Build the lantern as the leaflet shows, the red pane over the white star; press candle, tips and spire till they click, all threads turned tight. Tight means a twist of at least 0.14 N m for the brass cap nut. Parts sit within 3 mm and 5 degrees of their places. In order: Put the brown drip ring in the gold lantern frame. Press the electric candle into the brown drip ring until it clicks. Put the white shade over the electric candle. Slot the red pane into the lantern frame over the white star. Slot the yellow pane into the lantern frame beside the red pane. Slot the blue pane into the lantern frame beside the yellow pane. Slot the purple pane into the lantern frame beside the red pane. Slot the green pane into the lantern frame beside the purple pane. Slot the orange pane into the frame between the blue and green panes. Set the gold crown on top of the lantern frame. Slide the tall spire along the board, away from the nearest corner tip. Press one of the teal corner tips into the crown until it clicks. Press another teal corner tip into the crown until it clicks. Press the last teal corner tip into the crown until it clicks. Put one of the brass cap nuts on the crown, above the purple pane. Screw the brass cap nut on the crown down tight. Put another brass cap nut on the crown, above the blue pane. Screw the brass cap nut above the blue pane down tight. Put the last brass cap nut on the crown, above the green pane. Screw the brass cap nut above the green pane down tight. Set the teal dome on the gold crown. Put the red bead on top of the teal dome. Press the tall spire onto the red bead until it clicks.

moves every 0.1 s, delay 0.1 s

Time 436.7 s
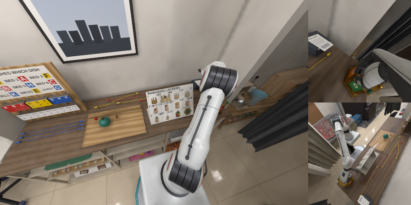C548 R628663422501600500597499525008t522551676i534578677m509584678r486558591l470556582e556557324 E485548

Rt503530488r500500496
Rr500501496l500501497
Rr500501496l500501497
Rt502523492i498490496m500488495l500500498
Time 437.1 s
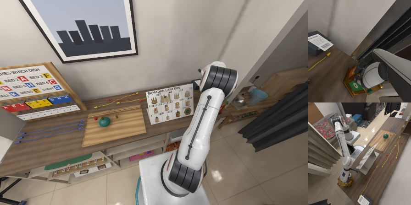C548 R628663422501600500597499525007t521552676i534578677m509584678r486558586l470557577e556557324 E485548

Rt501508498i499497499m500496499r500499501l501499501
Rt500499500i500501500m500501500r500499503l500500502
R500499499t500499500i500501500l500500502
Rt500499500i500502500m500502500
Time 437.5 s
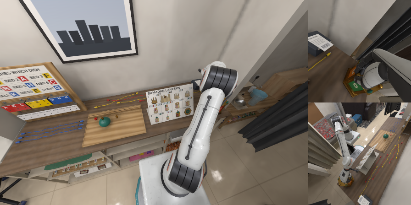C548 R628663422501600500597499525011t521550677i534579678m509585678r486557586l469557577e556557324 E485548

Rt500499500i500502500m500502500l501500500
Rt500495500i500508500m500506500r500500501l501499501
Rt500494499i500510500m500507499r500500503l500500502
Ri499510501m500504500r500501504l500500502
Rt500498500i499507501r500501504l500500502
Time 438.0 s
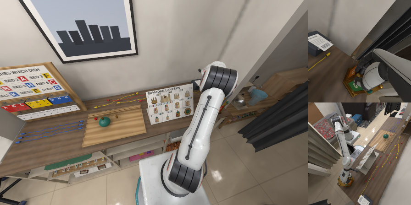C548 R628663422501600500597499525022t521545676i534586677m509591677r486557588l469557579e556557324 E485548

R499499498i499505501m500498501r500500503l500500502
R499499496i500503500m500497500r500500503l500500502
R499499495t500501500l500500502
Ri501500500
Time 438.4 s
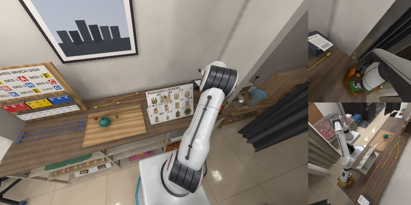C548 R628663422501600500597499525027t521543676i533593678m509590678r486557593l469557582e556557323 E485548

R499499498i501499500l501499501
Ri500498500l501499501
Rt500504500i500496500m500495500l501499502
Ri500496500
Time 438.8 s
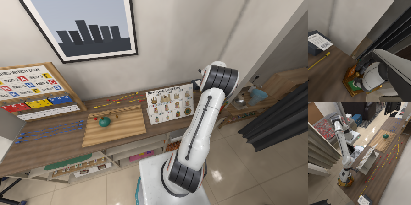C548 R628663421501600500597499525025t521544676i534592678m509589678r486558594l470556584e556557323 E485548

Rt500504500i500496500m500495500
Rt500503500i500495500m500495500
Rt500503500i500495500m500495500
Rt500503500i500495500m500501500
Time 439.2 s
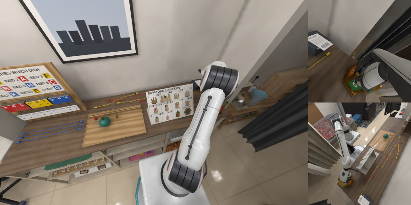C548 R628663421501600500597499525014t521549676i534587678m509583678r486558594l470555585e555557323 E485548

Rt500504501i499500500m500501500
Rt500504499i499497499m500496499l500500499
Rt501516494i498491497m500489496r499500497l500501497
Rt503526489i498484495m499484493r499500496l501500496
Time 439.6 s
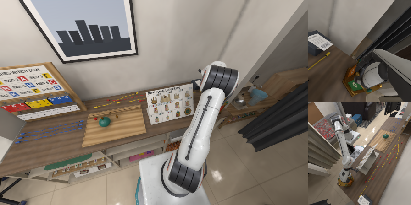C548 R628663421501600500597499525011t521551677i534586678m509582678r486558594l470555584e555557323 E485548

Rt503529488i497483494m499485493r500500496l501501496
Rt503530488i497483494m499485493r500500496l501501496
Rr500500496l501501497
Rr500501496l500501497
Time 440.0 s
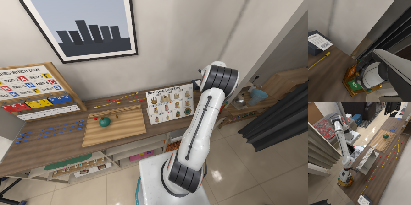C548 R628663421501600500597499525007t521553676i534584678m509579678r486558588l470557579e555557323 E485548

Rr500501496l500501497
R499500499500504500500
R499500500500512500500r500501496l500501497
R498500500500517500500
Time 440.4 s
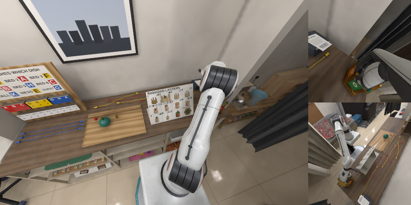C548 R628663421501600500598499520007t521553676i534584678m509579678r486558583l469558575e555557323 E485548

R498500500499519500500
R498500500499515500500t506529488r499502498l500501498
R499500499
R499500499500502500500
